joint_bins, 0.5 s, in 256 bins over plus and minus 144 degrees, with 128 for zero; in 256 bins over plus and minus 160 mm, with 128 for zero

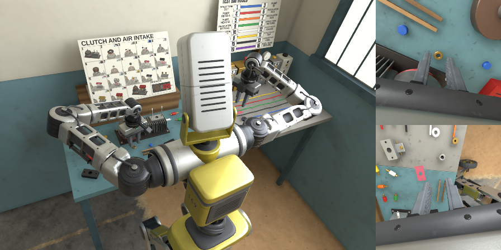R joints 98 91 -69 124 -73 113 -68, 286 -376 977, 0 0 -100, -97 -26 0, 26. L joints 99 30 -111 108 -87 72 87, 401 97 797, 0 0 -100, -20 98 0, 27. Torso joints 305. Base. Camera -381 362 1696, 60 -42 -68, -49 -87 10

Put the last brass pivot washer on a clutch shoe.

128 128 128 128 128 128 128 60 127 128 127 127 127 127 128 62 128 128 128 128
